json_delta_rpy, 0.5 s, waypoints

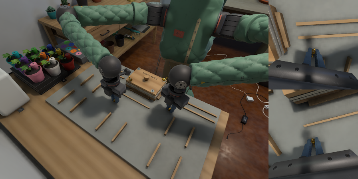R 706 -220 26, 0 0 -100, 20 98 0, 13. L 652 45 25, 0 0 -100, 45 89 0, 13. Camera 1068 39 598, -60 -26 -75, -40 92 0

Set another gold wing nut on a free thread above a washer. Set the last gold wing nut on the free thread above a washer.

{"right": {"position": {"x": -24.1, "y": 5.4, "z": 57.8}, "rotation": {"roll": 0.1, "pitch": 0.1, "yaw": 7.8}, "grip": 0.00}, "left": {"position": {"x": -4.1, "y": -14.3, "z": 57.9}, "rotation": {"roll": -0.2, "pitch": -0.5, "yaw": -2.5}, "grip": 0.00}}
